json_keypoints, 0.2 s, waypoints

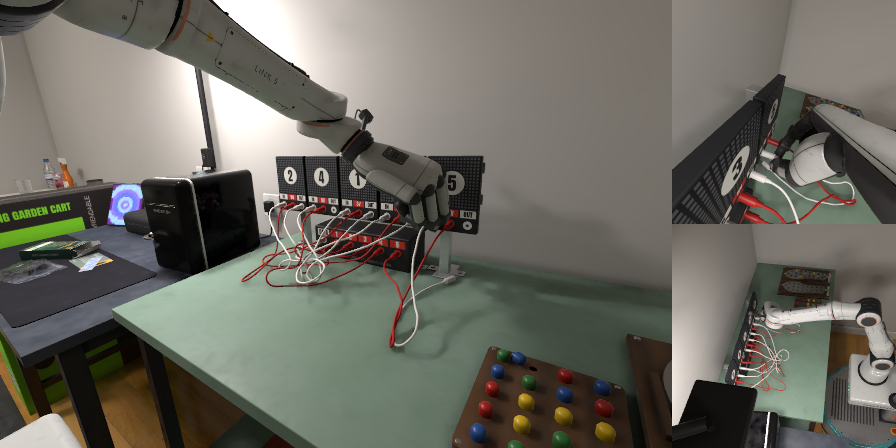R 720 -163 907, 39 -6 -92, -1 -100 6, 0, tips 29 57 176, 31 78 177, 8 62 105, -14 57 94, -30 55 84. Base. Camera 131 -386 1097, 77 58 -28, 59 -81 -6
{"arm": {"points": [673.8, -154.9, 1017.8, 720.3, -152.5, 906.8, 720.1, -172.5, 908.0], "thumb": [29.2, 56.8, 176.3], "index": [30.5, 77.7, 176.6], "middle": [8.3, 61.8, 105.3], "ring": [-13.8, 57.5, 94.2], "little": [-30.1, 55.2, 84.4]}, "base": [0.0, 0.0, 0.000]}

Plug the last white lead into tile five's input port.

{"arm": {"points": [679.7, -154.0, 1019.3, 726.7, -151.4, 908.5, 726.7, -171.3, 909.8], "thumb": [33.2, 77.1, 168.6], "index": [29.1, 62.9, 171.3], "middle": [8.3, 61.8, 105.5], "ring": [-13.9, 57.6, 94.1], "little": [-29.8, 55.1, 84.4]}, "base": [-0.1, 0.0, 0.000]}
